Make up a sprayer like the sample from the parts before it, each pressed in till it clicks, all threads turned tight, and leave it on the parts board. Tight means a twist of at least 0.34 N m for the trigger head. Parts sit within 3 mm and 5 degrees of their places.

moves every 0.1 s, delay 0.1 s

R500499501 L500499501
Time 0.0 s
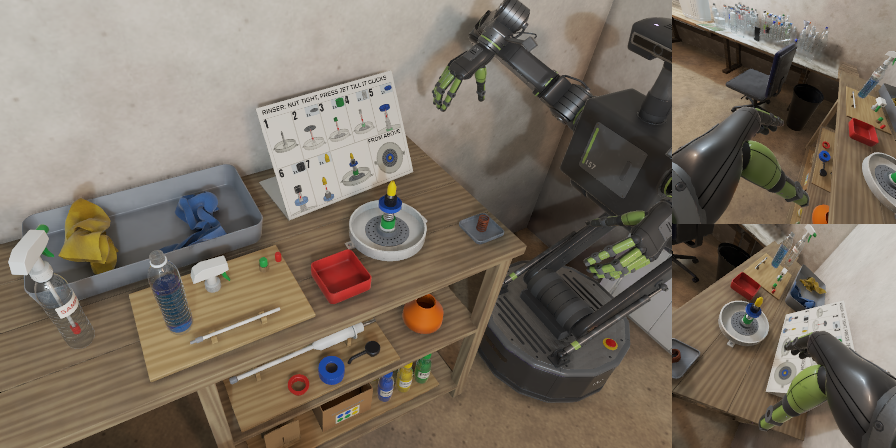C543 R580658529501600500409500459096t515488623i521606624m504606625r487607622l472604602e610646605 L625670416433567533541496591096t515512623i521394624m504394625r487393622l472396602e717684388

R500498501 L500498501
R501494501e500495500 L500494501e500495500
R501489500e500489500 L501489500e501489500
R500484500e500484500 L501484500e502484500
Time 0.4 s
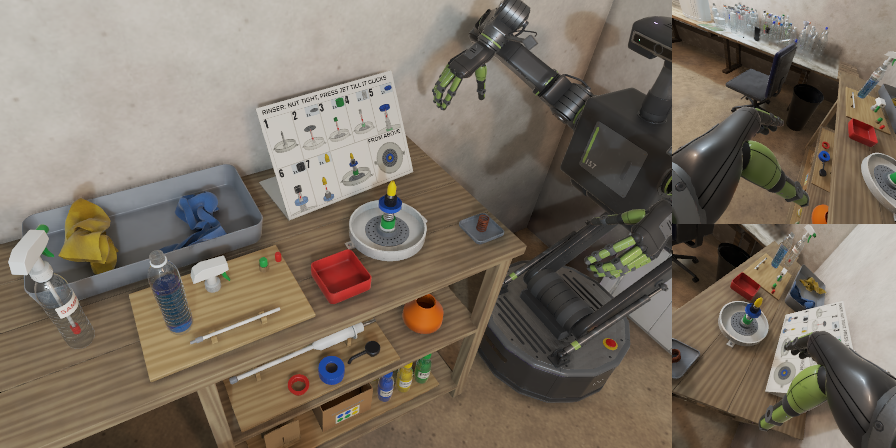C543 R580657529501600500409501459096t515488623i521606624m504606625r487607622l472604602e610645605 L625668416433567533541496591096t515512623i521394624m504394625r487393622l472396602e717683388

R500480501e500481500 L501480501e500481500
R501476501e500478499 L500475501e497479500
R501474501e500477499 L500473501e496478500
R500475500e500477499 L500475500e498477500
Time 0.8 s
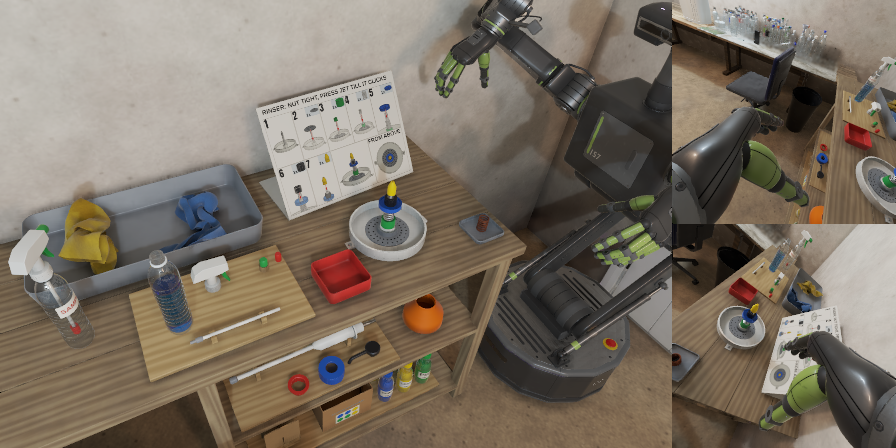C543 R580648529501600500409501459096t515488623i521606624m504606625r487607622l472604602e610637605 L625659416433567533541496591096t515512623i521394624m504394625r487393622l472396602e716675388

R500477500e500478500 L501477500e500478500
R500477501e500478500 L501477501e500478500
R501477501e500478500 L501477501e500478500
R501477501e500478500 L500477501e500478500
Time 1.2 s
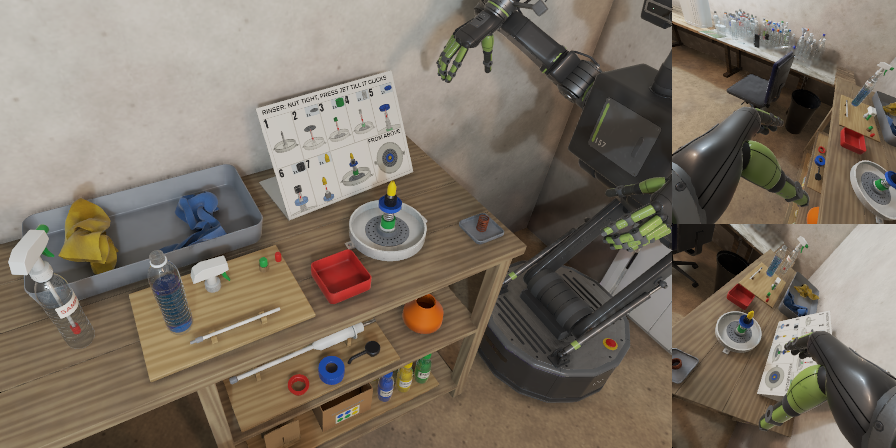C543 R580637529501600500409501459096t515488623i521606624m504606625r487607622l472604602e610627605 L625649416433567533541496591096t515512623i521394624m504394625r487393622l472396602e716665388

R501477501e500478500 L500477501e500478500
R500477501e500478500 L501476501e500478500
R501479500e500479500 L501478500e501478500
R501479500e500479500 L501478500e501479500
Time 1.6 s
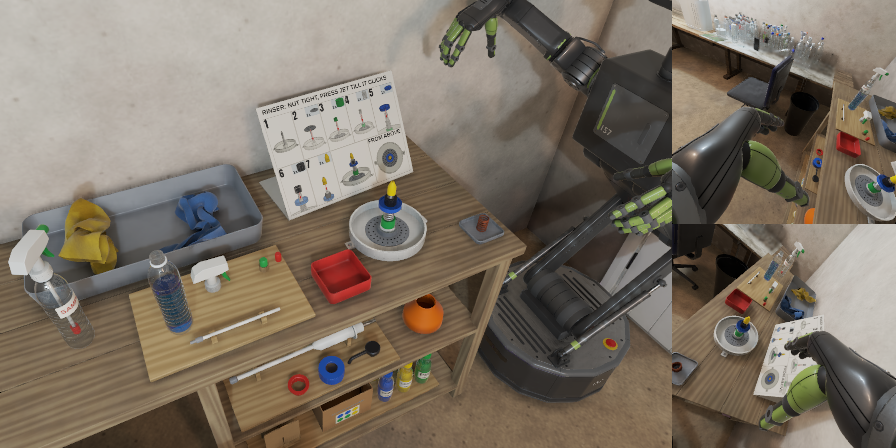C543 R579628529501600500409501459096t515488623i521606624m504606625r487607622l472604602e610618605 L625639416433567533541496591096t515512623i521394624m504394625r487393622l472396602e716656388

R501478501e500479500 L501478501e500479500
R501479501e500479501 L501479501e501479500
R501478501e500479500 L501478501e501478500
R501478501e500479500 L501478501e500479500
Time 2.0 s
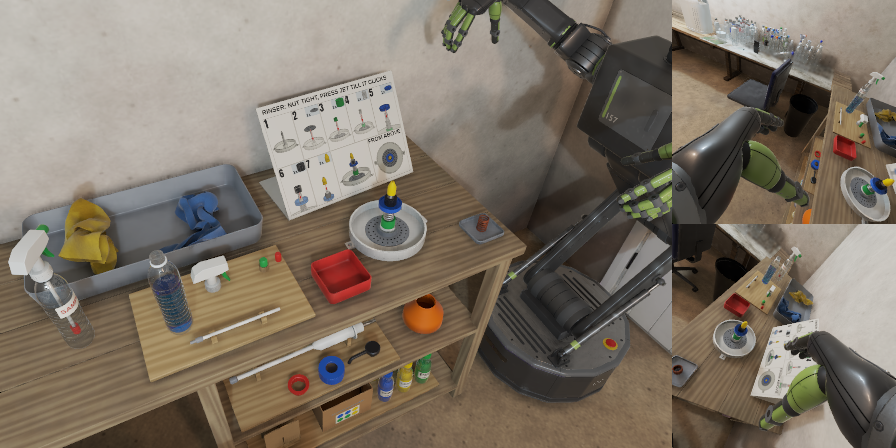C543 R580619529501600500409501459096t515488623i521606624m504606625r487607622l472604602e610608605 L625631416433567533541496591096t515512623i521394624m504394625r487393622l472396602e716647388

R501477501e500479500 L501478501e499479500
R501478501e500479500 L501478501e500479500
R501479501e500479500 L501478501e500479500
R501479501e500480501 L501478501e501479500
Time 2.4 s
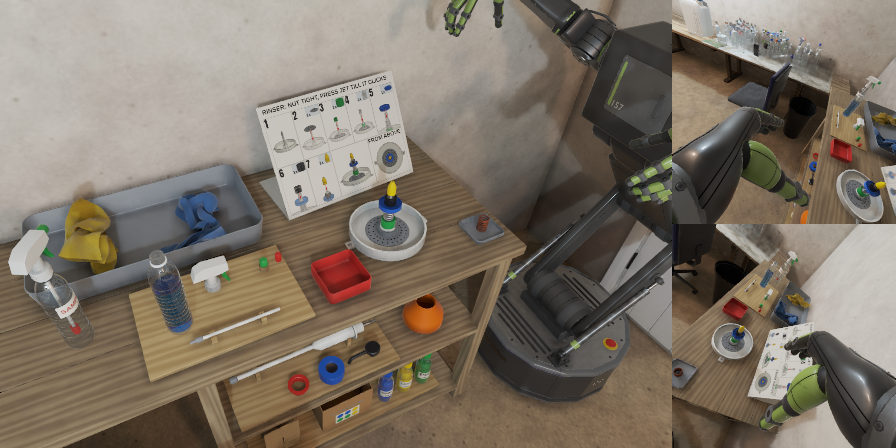C543 R579610529501600500409501459096t515488623i521606624m504606625r487607622l472604602e610599605 L625622416433567533541496591096t515512623i521394624m504394625r487393622l472396602e716637388

R501480501e500480501 L501480501e501480500
R501483501e500482502 L501483501e504481500
R501488501e500486502 L501488501e504485500
R501493501e499493501 L501493501e502492500
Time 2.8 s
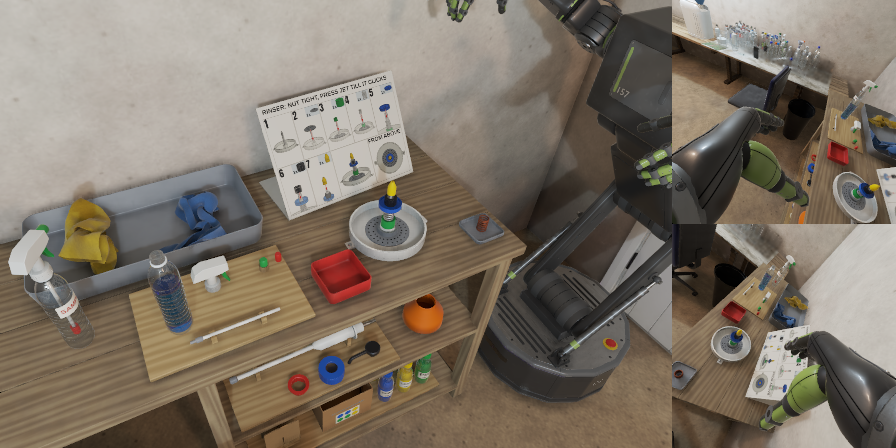C543 R579602529501600500409500459096t515488623i521606624m504606625r487607622l472604602e610591605 L625614416433567533541496591096t515512623i521394624m504394625r487393622l472396602e717629388

hold
hold
hold
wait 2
B500502499
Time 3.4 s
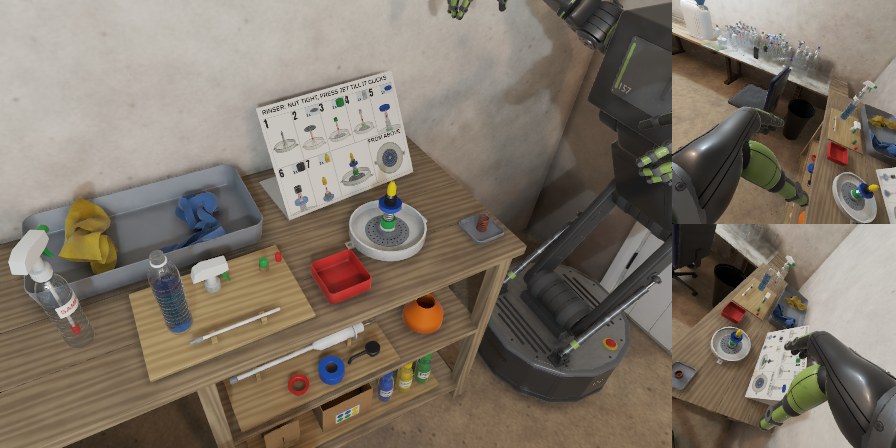C543 R579602529501600500409501459096t515488623i521606624m504606625r487607622l472604602e610589606 L625613416433567533541496591096t515512623i521394624m504394625r487393622l472396602e717627388

B500509495
B501518488
B502528482
B502537477
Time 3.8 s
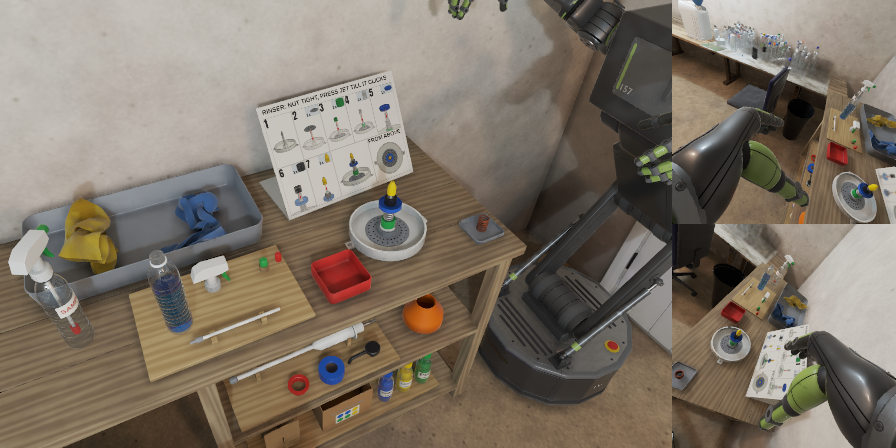C543 R580602529501600499408501461096t515488623i521606624m504606625r487607622l472604602e613589604 L624613415434567534543496590096t515512623i521394624m504394625r487393622l472396602e716627384

L503500495 B502545473
B503550469
B504555466
B504558464
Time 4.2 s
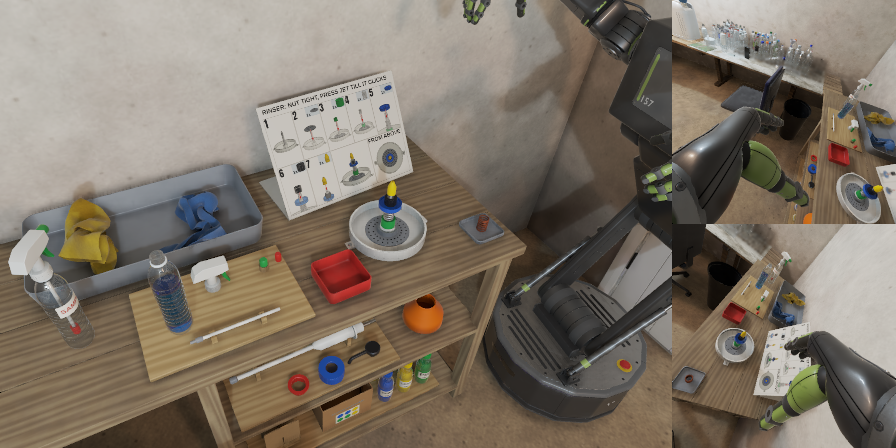C543 R588601520501600500405501468096t515488623i521606624m504606625r487607622l472604602e626589593 L622613403437567539549496587096t515512623i521394624m504394625r487393622l472396602e712627367

B505560463
B505560463
B504558464
B503555466
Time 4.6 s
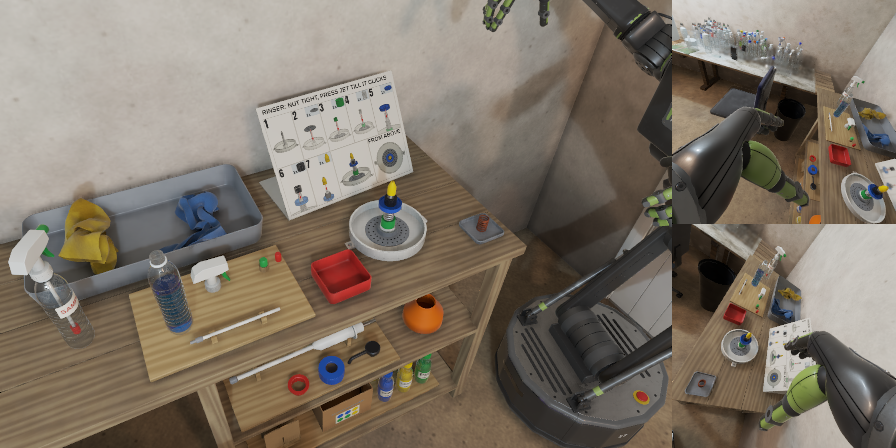C543 R596601508501600499402501479096t515488623i521606624m504606625r487607622l472604602e642589577 L618613389441567546559496581096t515512623i521394624m504394625r487393622l472396602e702627342

B503550469
B503543473
B502536478
B501527483
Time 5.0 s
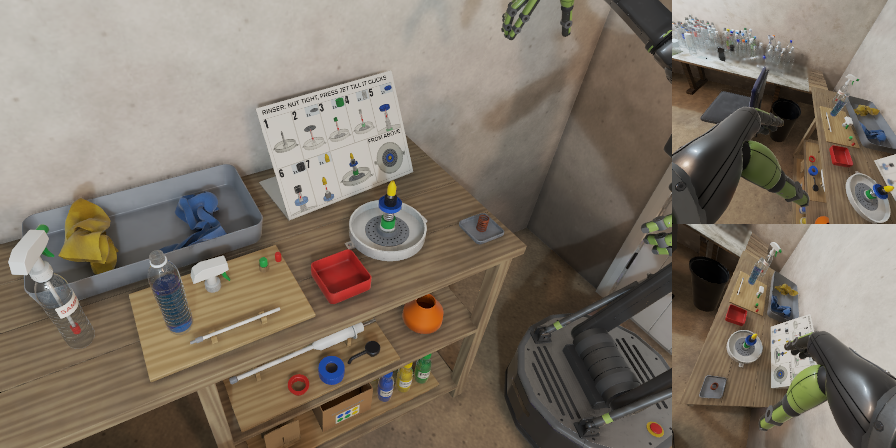C543 R603601497500600500401500488096t515488623i521606624m504606625r487607622l472604602e655589562 L613613375446567551566496575096t515512623i521394624m504394625r487393622l472396602e693627322

B501518489
B501508495
B501504498
B504505497
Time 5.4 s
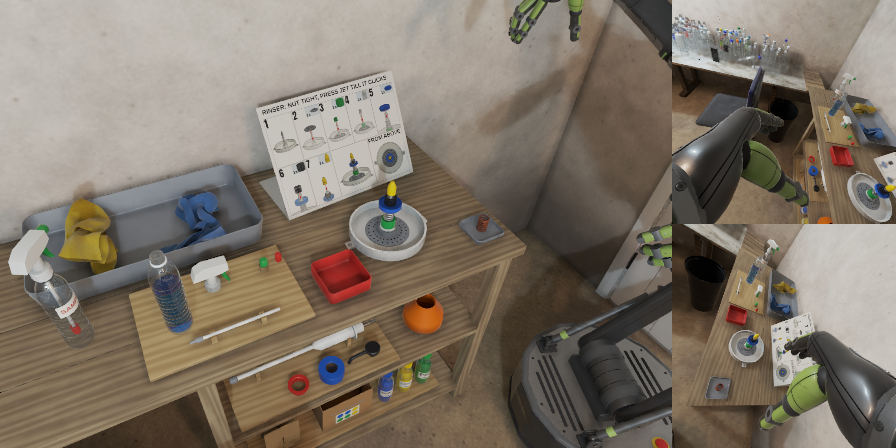C543 R605601493501600500400501491096t515488623i521606624m504606625r487607622l472604602e659589556 L610613371448567553569496572096t515512623i521394624m504394625r487393622l472396602e688627315

B507509493
R500499496 B510514490
B514520488
B517524485
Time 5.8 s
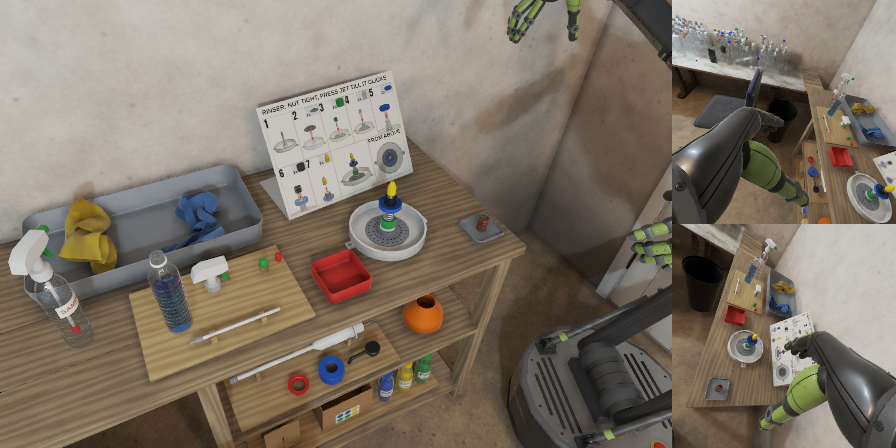C543 R604601493500600499400500493096t515488623i521606624m504606625r487607622l472604602e659589552 L607613371449567554570496571096t515512623i521394624m504394625r487393622l472396602e684627312

B520528482
B523532479
B526535476
B529538474
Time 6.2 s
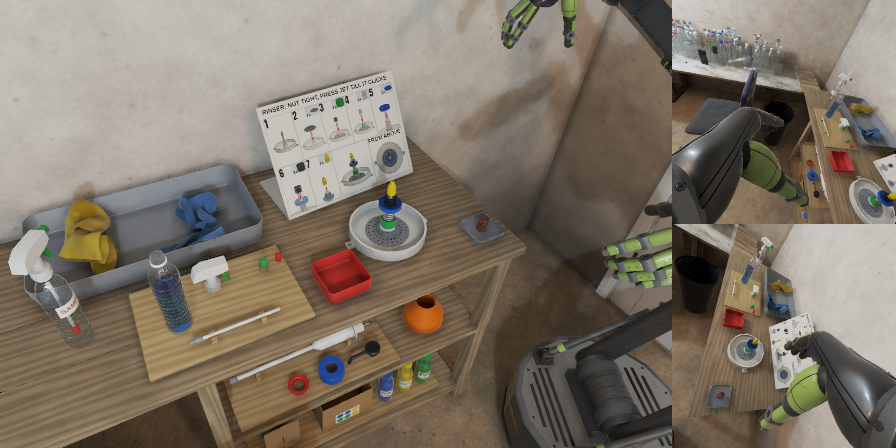C543 R599601485500600499400500498096t515488623i521606624m504606625r487607622l472604602e657589543 L595613364452567557574496568096t515512623i521394624m504394625r487393622l472396602e669627301

B531542472
B533546470
B535548468
B538551467
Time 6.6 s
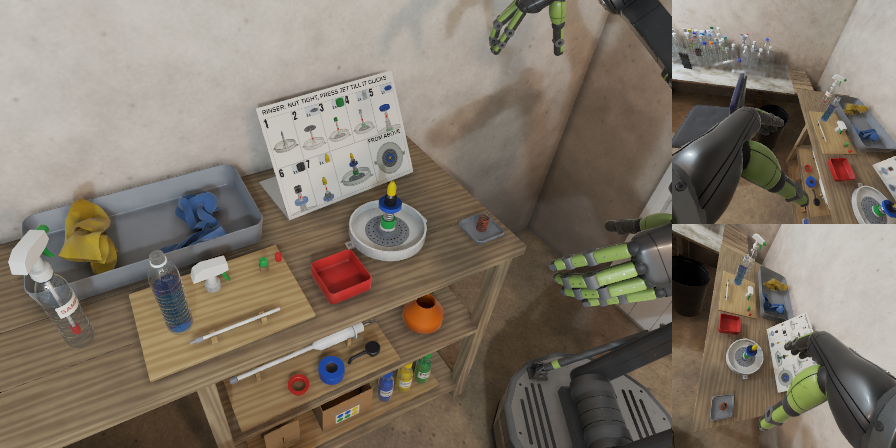C543 R590602477500600499400500507096t515488623i521606624m504606625r487607622l472604602e653589529 L577613356457567560579496561096t515512623i521394624m504394625r487393622l472396602e645627287

B540553465
B541555463
B543557462
B544558461
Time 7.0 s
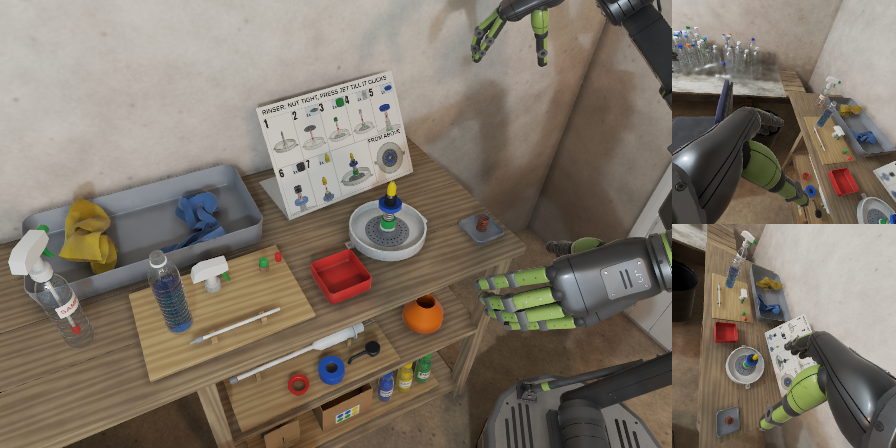C543 R579601466500600499401500517096t515488623i521606624m504606625r487607622l472604602e647589512 L553613347463567565585496553096t515512623i521394624m504394625r487393622l472396602e614627272

B545559461
B545560460
B545560460
B545560460
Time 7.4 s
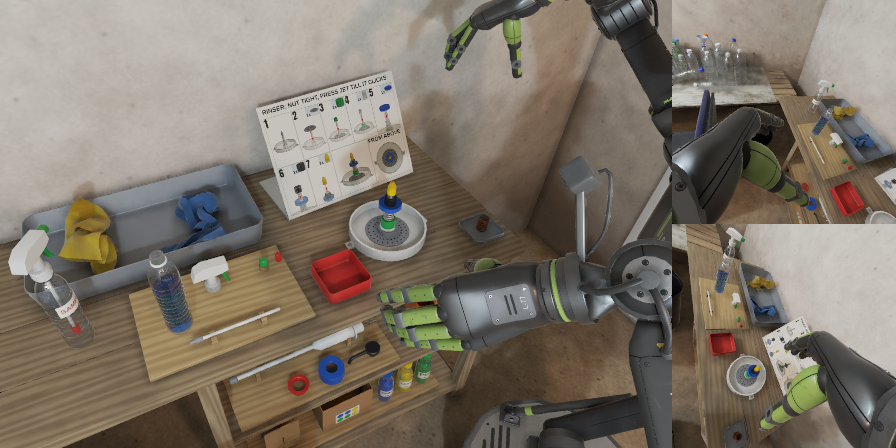C543 R564601456500600499404500529096t515488623i521606624m504606625r487607622l472604602e637589494 L524613341471567569591496542096t515512623i521394624m504394625r487393622l472396602e576627259

B545560460
B545559460
B544558461
B543557462
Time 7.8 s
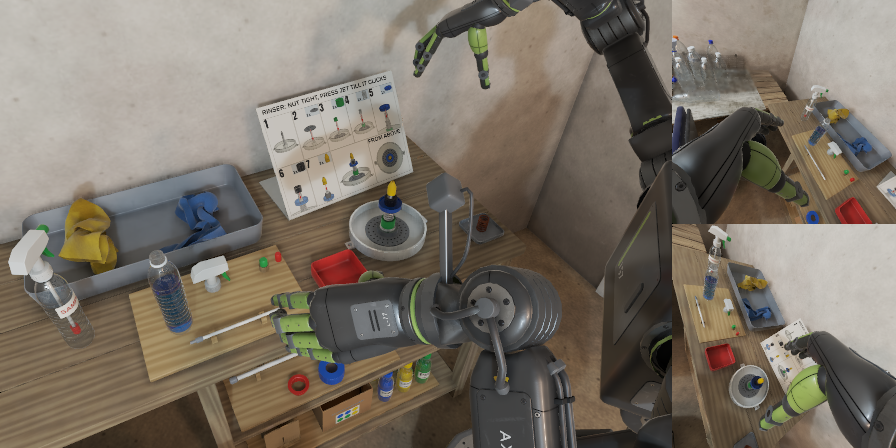C543 R548601447500600499408501540096t515488623i521606624m504606625r487607622l472604602e625589476 L495613338479567572595496531096t515512623i521394624m504394625r487393622l472396602e537627251

B541555463
B540553465
B538551466
B536548468
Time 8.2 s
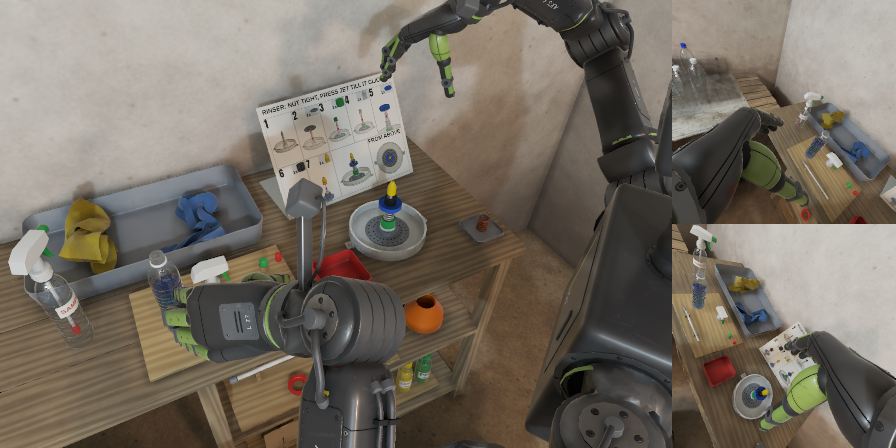C543 R533601441500600499413501550096t515488623i521606624m504606625r487607622l472604602e613589461 L468613338488567573598496520096t515512623i521394624m504394625r487393622l472396602e500627247

B534546470
B531543472
B529539474
B526535476
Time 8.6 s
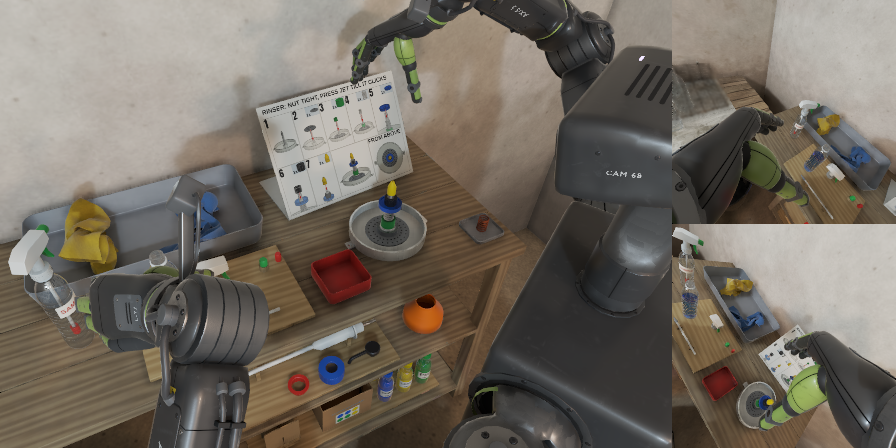C543 R520601438500600499418501558096t515488623i521606624m504606625r487607622l472604602e601589450 L445613341494567574599496511096t515512623i521394624m504394625r487393622l472396602e469627247

B523532479
B520529481
B517524484
B514519487
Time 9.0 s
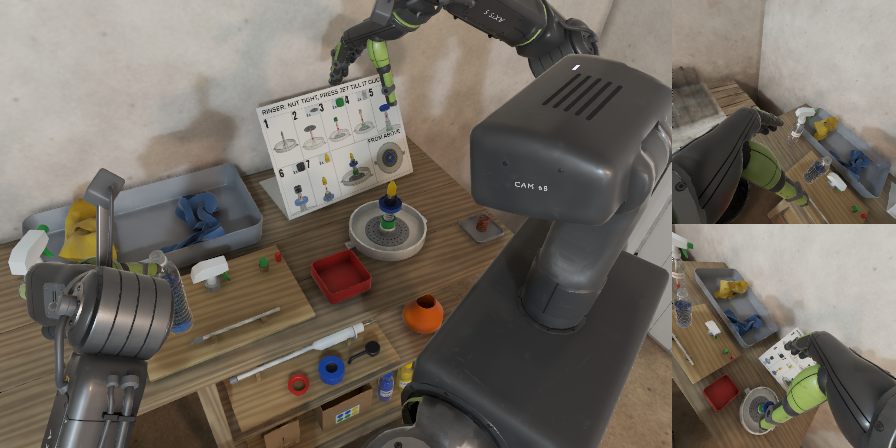C543 R510601436500600499422501563096t515488623i521606624m504606625r487607622l472604602e593589443 L430613344499567574600496505096t515512623i521394624m504394625r487393622l472396602e447627249

B511515490
B508511493
B505506496
hold
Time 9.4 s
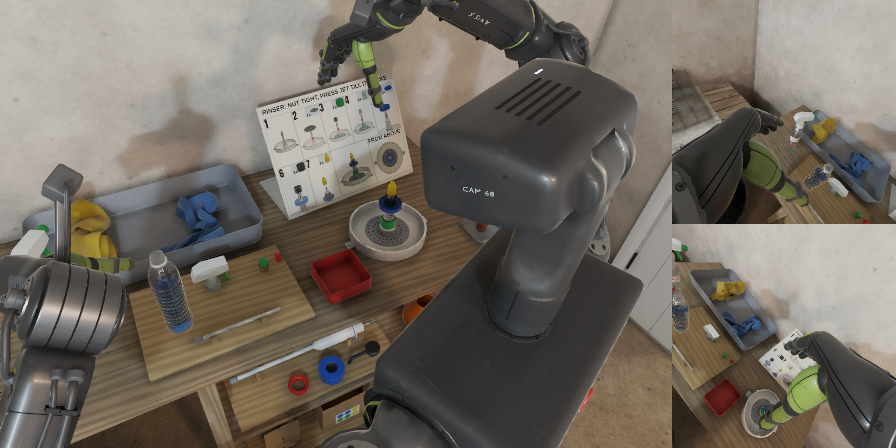C543 R506601435500600499424501565096t515488623i521606624m504606625r487607622l472604602e588589440 L422613346502567574600496501096t515512623i521394624m504394625r487393622l472396602e436627251

hold
hold
hold
hold
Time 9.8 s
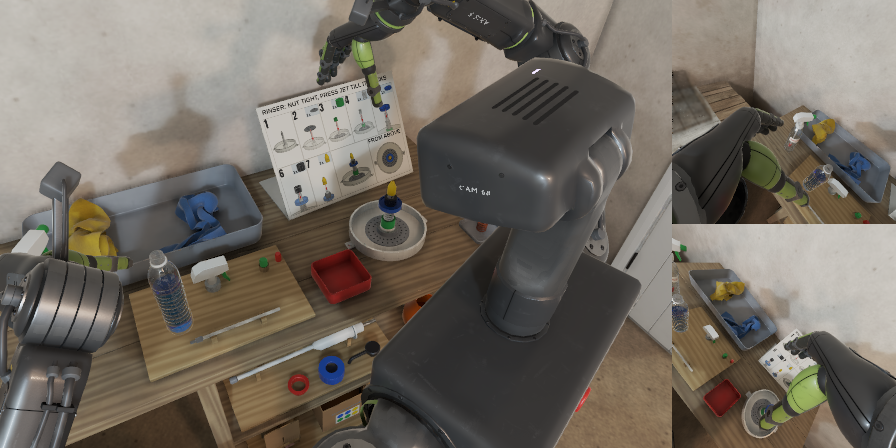C543 R506601435500600499424500565096t515488623i521606624m504606625r487607622l472604602e588589440 L422613347502567574600496501096t515512623i521394624m504394625r487393622l472396602e436627251

hold
R500500499499500500500
R499501496497500501500
R496503492494499503500
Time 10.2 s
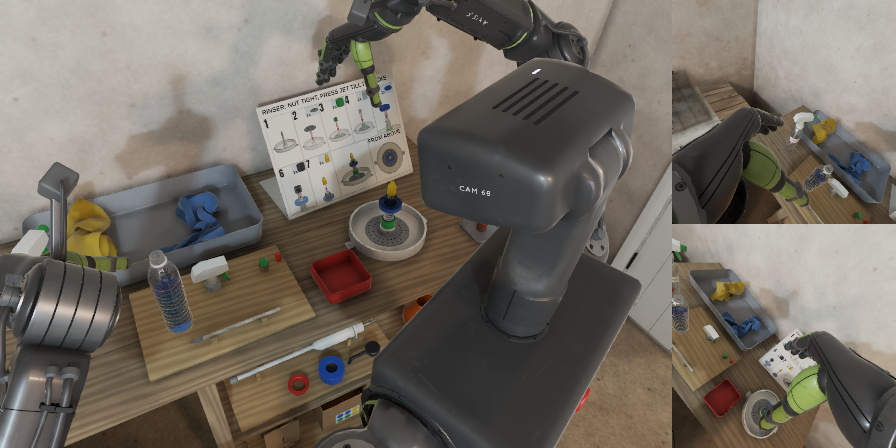C543 R505602435500600499424501565096t515488623i521606624m504606625r487607622l472604602e588589440 L422613347502567574600496501096t515512623i521394624m504394625r487393622l472396602e436627251

R492506487490499505500
R489508482485500506500
R487508477480500507500
R485508473475500508500
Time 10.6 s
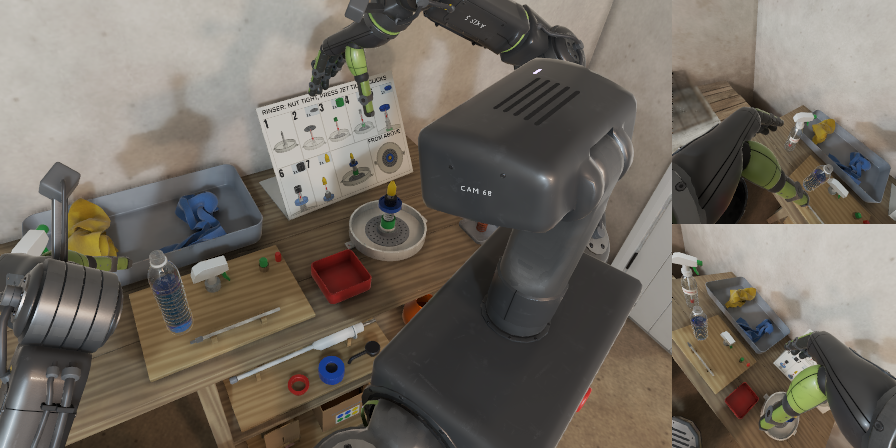C543 R502604429494599484424506564096t515488623i521606624m504606625r487607622l472604602e587591441 L422613347502567574600496501096t515512623i521394624m504394625r487393622l472396602e436627251

R484505469470501509500
R484502466466503508500
R485496464461505507500
R485489464455506506500
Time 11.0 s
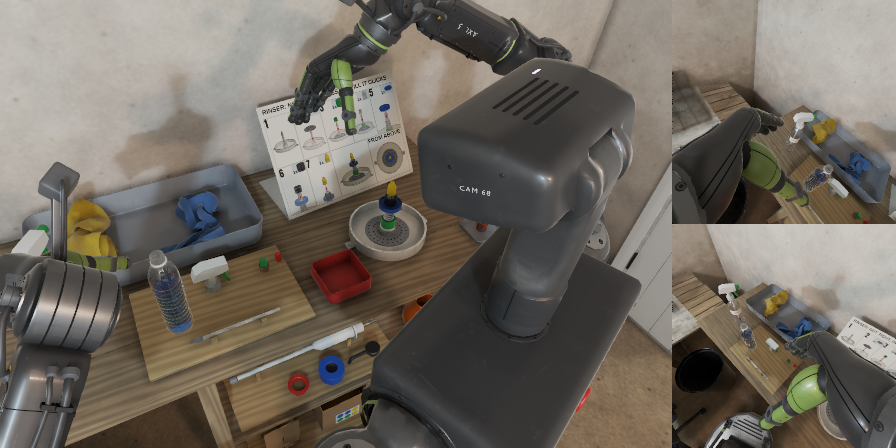C543 R494606415483582445423524559096t515488623i521606624m504606625r487607622l472604602e585598444 L422613347502567574600496501096t515512623i521394624m504394625r487393622l472396602e436627251

R485481468449508505500
R485474474444511502500e498528507
R485468484441512498500e497528506
R484465495439513495500e498527505
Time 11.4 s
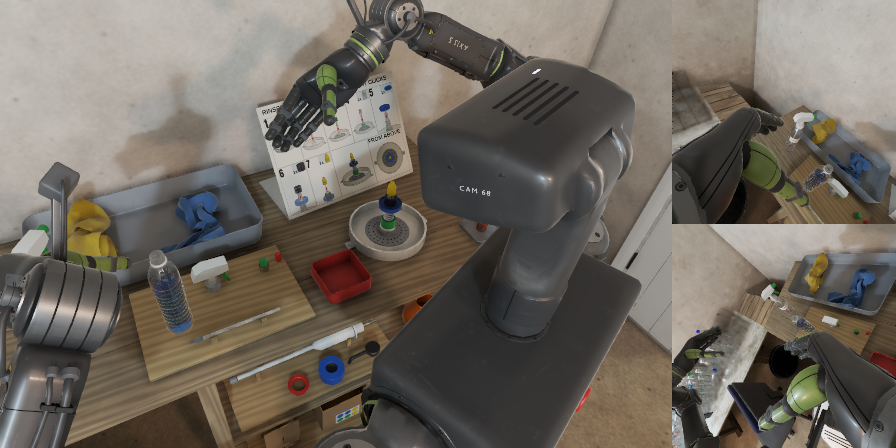C543 R487596400471525408428558538096t515488623i521606624m504606625r487607622l472604602e584608446 L422613347502567574600496501096t515512623i521394624m504394625r487393622l472396602e436627251

R482466507438513492500
R481471517438513489500
R479479526439512487500
R479486531439511486500
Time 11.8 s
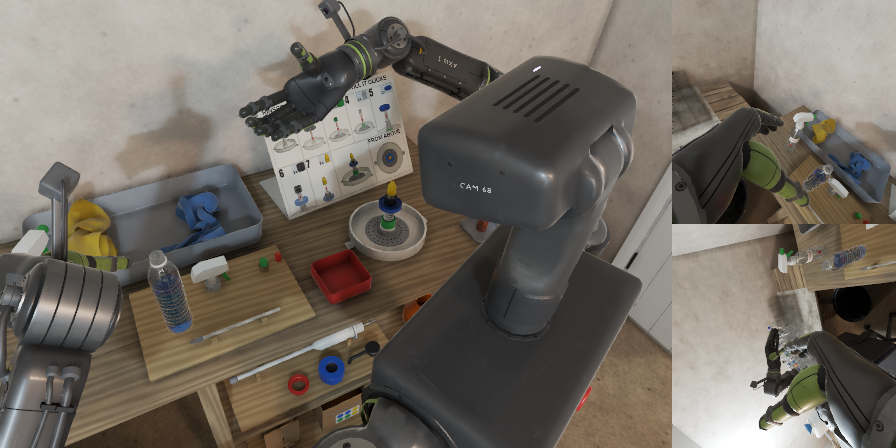C543 R478580402452450428440579486096t515488623i521606624m504606625r487607622l472604602e584617448 L422613347502567574600496501096t515512623i521394624m504394625r487393622l472396602e436626250

R478495535439510486500
R479505538440509486500
R481515540440508487500
R484523540441508488500
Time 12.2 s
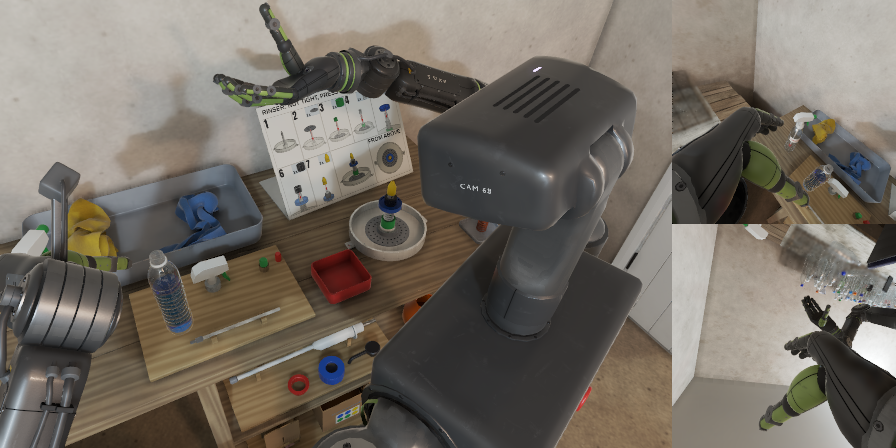C543 R467576420431428496450552431096t515488623i521606624m504606625r487607622l472604602e582623448 L422613347502567574600496501096t515512623i521394624m504394625r487393622l472396602e436626250

R487531538442508489500e495515500
R490538535442509491500e496512500
R494544532443510493500e497512500
R499549528445511495500e495511499
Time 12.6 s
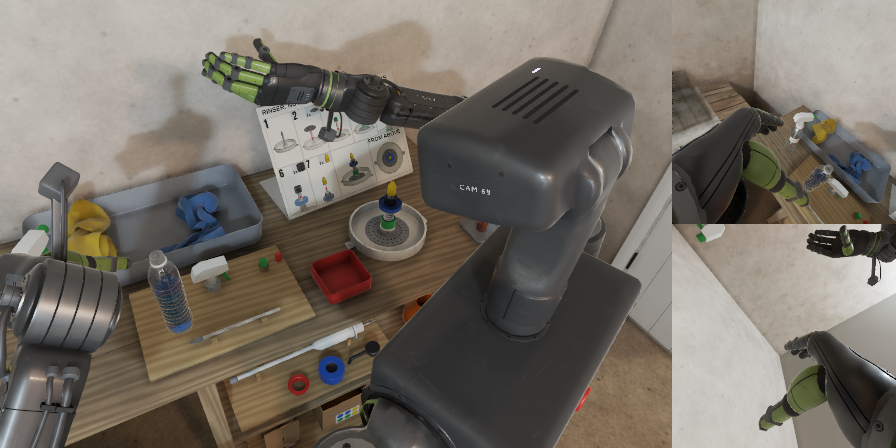C543 R460591439424466555444492418096t515488623i521606624m504606625r487607622l472604602e580629448 L422613347502567574600496501096t515512623i521394624m504394625r487393622l472396602e436626251

R502553524447512496500e496512499
R506553520450514497500e496511499
R510555516453516498500e497510499
R513553511457517499500e498509499
